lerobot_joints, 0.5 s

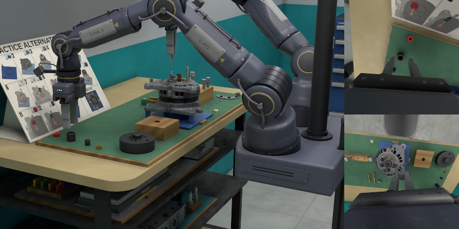R joints -14 48 58 72 -47 100 -123, 418 63 247, 0 -1 -100, -20 98 -1, 15. L joints 3 46 -16 62 -9 68 1, 590 349 67, 0 0 -100, 20 -98 0, 38. Torso joints 497. Base. Camera -387 1596 547, 44 -85 -28, -89 -46 1
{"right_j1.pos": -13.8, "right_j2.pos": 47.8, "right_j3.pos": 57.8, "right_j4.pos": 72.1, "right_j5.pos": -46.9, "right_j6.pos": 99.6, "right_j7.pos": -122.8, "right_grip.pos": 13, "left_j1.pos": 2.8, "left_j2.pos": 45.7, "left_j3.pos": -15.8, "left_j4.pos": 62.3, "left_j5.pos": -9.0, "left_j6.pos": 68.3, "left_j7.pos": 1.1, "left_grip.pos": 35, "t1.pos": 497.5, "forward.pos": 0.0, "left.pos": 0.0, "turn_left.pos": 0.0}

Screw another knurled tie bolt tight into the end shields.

{"right_j1.pos": -12.2, "right_j2.pos": 51.4, "right_j3.pos": 58.5, "right_j4.pos": 76.8, "right_j5.pos": -49.7, "right_j6.pos": 94.6, "right_j7.pos": -125.1, "right_grip.pos": 0, "left_j1.pos": 2.8, "left_j2.pos": 45.7, "left_j3.pos": -15.8, "left_j4.pos": 62.3, "left_j5.pos": -8.9, "left_j6.pos": 68.3, "left_j7.pos": 1.1, "left_grip.pos": 35, "t1.pos": 497.4, "forward.pos": 0.0, "left.pos": 0.1, "turn_left.pos": 0.0}
